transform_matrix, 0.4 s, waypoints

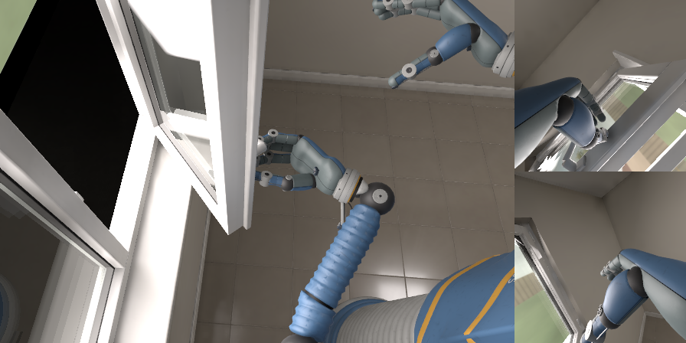R 672 -97 1664, 59 64 -48, 80 -53 27, 154, tips 26 -17 196, 37 167 199, 7 168 200, -22 168 194. L 727 239 1395, 53 84 14, -84 50 22, 18, tips 27 -54 197, 37 -98 200, 7 -98 199, -22 -99 194. Camera 393 571 2264, 33 -34 -88, -66 -75 4
right matrix: 0.082 0.802 0.592 0.672 0.550 -0.532 0.644 -0.097 0.831 0.273 -0.485 1.664; gripper: 0.154; thumb: 0.026 -0.017 0.196; index: 0.037 0.167 0.199; middle: 0.007 0.168 0.200; ring: -0.022 0.168 0.194
left matrix: -0.113 -0.841 0.530 0.727 0.231 0.496 0.837 0.239 -0.966 0.217 0.138 1.395; gripper: 0.018; thumb: 0.027 -0.054 0.197; index: 0.037 -0.098 0.200; middle: 0.007 -0.098 0.199; ring: -0.022 -0.099 0.194

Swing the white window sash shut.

right matrix: 0.083 0.800 0.594 0.671 0.552 -0.533 0.641 -0.095 0.830 0.274 -0.486 1.664
left matrix: -0.291 -0.811 0.507 0.735 0.260 0.443 0.858 0.362 -0.921 0.381 0.082 1.402; gripper: 0.023; thumb: 0.027 -0.048 0.199; middle: 0.007 -0.098 0.200
